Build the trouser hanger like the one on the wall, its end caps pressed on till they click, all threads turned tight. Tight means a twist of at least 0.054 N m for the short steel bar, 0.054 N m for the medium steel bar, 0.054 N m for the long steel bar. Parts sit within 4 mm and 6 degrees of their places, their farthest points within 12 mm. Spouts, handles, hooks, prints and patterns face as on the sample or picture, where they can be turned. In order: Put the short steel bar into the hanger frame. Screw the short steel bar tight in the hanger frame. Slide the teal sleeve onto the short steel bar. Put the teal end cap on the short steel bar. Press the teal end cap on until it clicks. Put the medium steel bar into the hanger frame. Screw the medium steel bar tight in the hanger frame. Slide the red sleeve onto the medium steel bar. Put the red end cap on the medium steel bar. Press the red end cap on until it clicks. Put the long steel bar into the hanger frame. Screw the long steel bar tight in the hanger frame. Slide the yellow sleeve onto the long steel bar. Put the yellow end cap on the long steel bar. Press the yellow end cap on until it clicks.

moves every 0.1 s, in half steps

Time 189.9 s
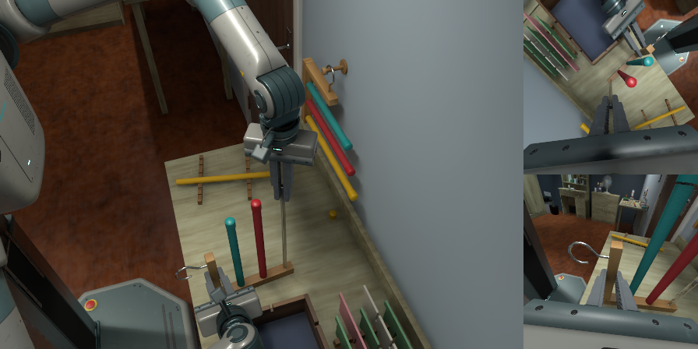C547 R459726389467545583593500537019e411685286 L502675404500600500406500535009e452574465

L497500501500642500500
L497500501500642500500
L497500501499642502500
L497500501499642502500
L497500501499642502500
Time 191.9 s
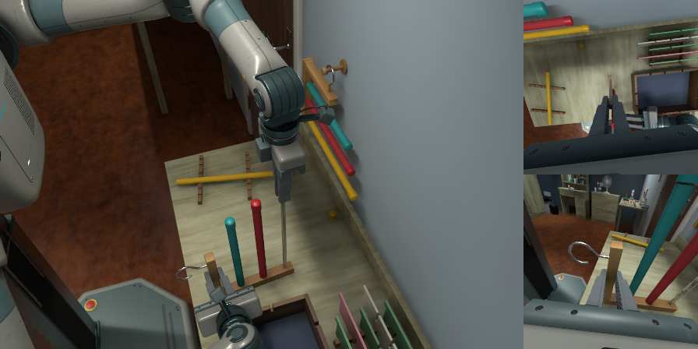C547 R459726389467545583593500537019e411685286 L501675404500600500522500403009e456595475

L497500501501642498500
L497500501501632498500
L497500501501614498500
L497500501501584498500
L498500499501554498510
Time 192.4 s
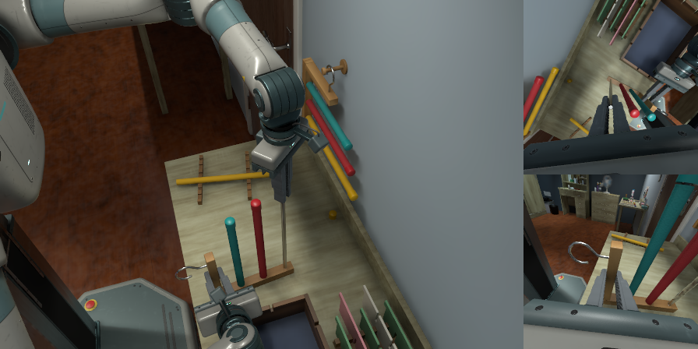C547 R459726389467545583593500537019e411685286 L501675404500600500443500418011e456597475

L498500499501528498500
L498498499
L497496501500486500500
L497496503500458500500
L497498503500422500500
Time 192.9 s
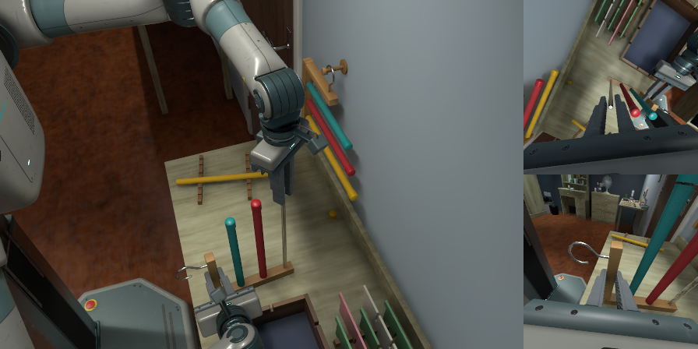C547 R459726389467545583593500537019e411685286 L502675404500600500448500415019e456597475

L497498501498392499500
L497498501498372499500
L497498501500362500500e499486491
L497498501500360500500
L497498501501360498500
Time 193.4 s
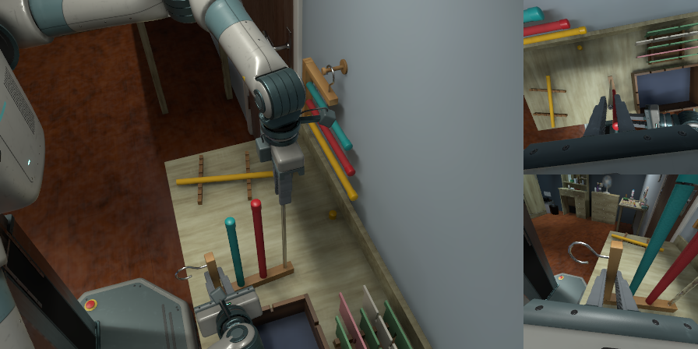C547 R459726389467545583593500537019e411685286 L502676404500600500537500407019e456595475

L496498501501360498500
L497498501501360498500
L497498501498358499500
L497498503498358499500
L497498503498358499500e498482493
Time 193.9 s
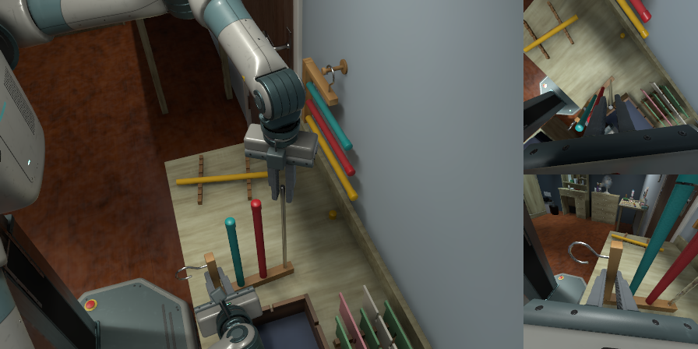C547 R459726389467545583593500537019e411685286 L502676404500600500599500483019e456592474

L497498503500360500500
L497498501500360500500
L497498501500360500500
L497498501501360498500
L497496501501358498500
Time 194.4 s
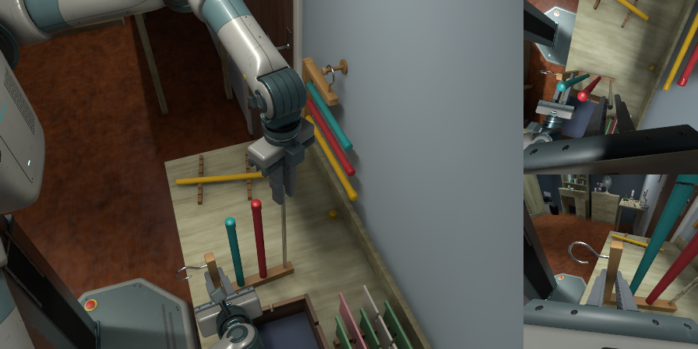C547 R459726389467545583593500537019e411685286 L502676404499600500566500575019e455588472

L496498501501358498500
L496498501499358497500e496476486
L496498501498360499500
L497496501498360499500
L499498502500360500500
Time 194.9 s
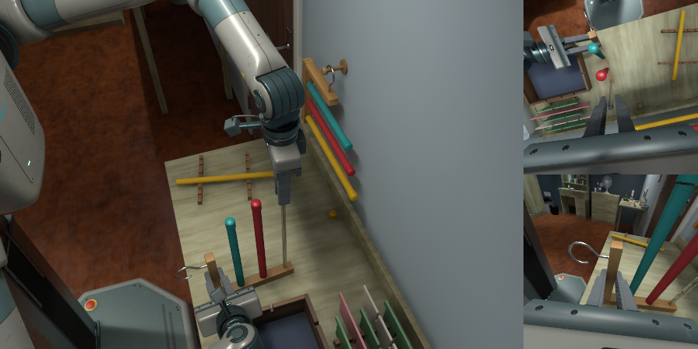C547 R459726389467545583593500537019e411685286 L501676404500600499471500596019e454583470

L499496502500360500500
L497498501500360500500
L497498501500358500500
L495498503500358500500e491466471
L497498503500360500500
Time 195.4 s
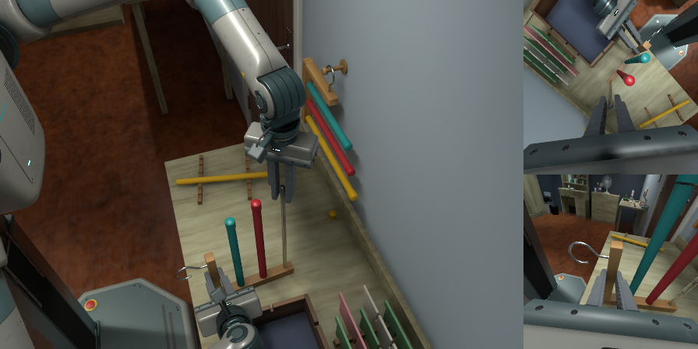C547 R459726389467545583593500537019e411685286 L501676404500600499403500525019e453577467

L497496503501372498500
L497498501501388498500
L497498501500420500500
L499498502500456500500
L497498501500482500500
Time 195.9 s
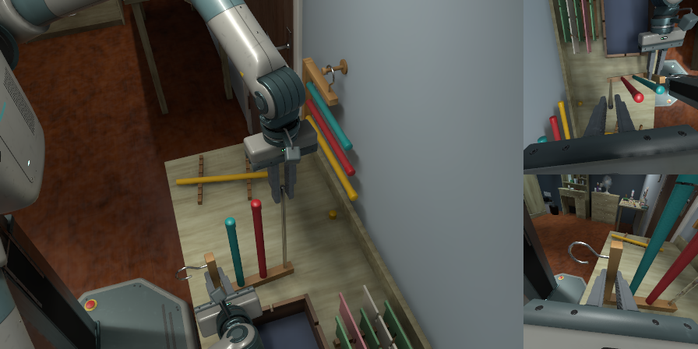C547 R459726389467545583593500537019e411685286 L502676404500600500407500462019e451571462

hold
hold
hold
L497498501500500500481
hold
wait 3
